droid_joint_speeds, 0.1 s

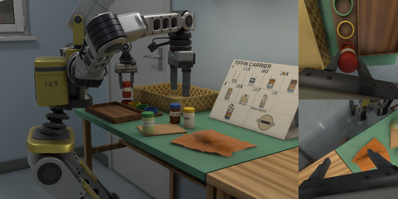R joints -6 115 26 118 -59 94 -144, 325 -334 237, 0 0 -100, 0 100 0, 110. L joints 94 101 -87 112 -88 97 -77, 298 483 112, 0 0 -100, -100 -4 0, 47. Torso joints 331. Base. Camera -35 -1438 446, 23 95 -20, 97 -23 -1

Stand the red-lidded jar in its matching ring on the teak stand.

[0.00, 0.00, 0.00, 0.00, 0.00, 0.00, 0.00, 0.00, -0.12, 0.01, -0.12, -0.03, -0.07, -0.22, -0.04, 0.67, 0.000, 0.000, 0.000, 0.00]
